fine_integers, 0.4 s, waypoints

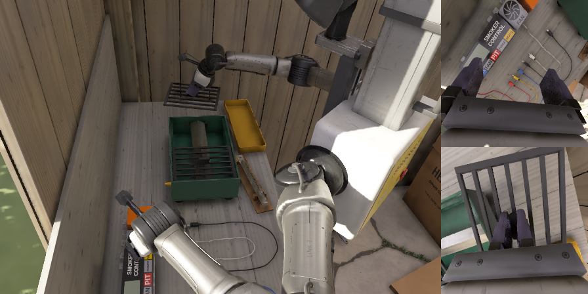R 696 -82 177, 38 29 -88, 61 -79 0, 12. L 239 483 249, 40 -23 -89, -20 -97 16, 94. Base. Camera -161 768 965, 47 -58 -66, -74 -67 6
69645,-8183,17737,-27473,-9316,-6923,1184,23944,48337,24898,28617,-2395,6364,9400,0,0,0

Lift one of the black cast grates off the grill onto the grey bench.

75900,-12836,14127,-27543,-9174,-7040,0,24077,48345,24852,28652,-2438,6249,9400,-16,26,-3
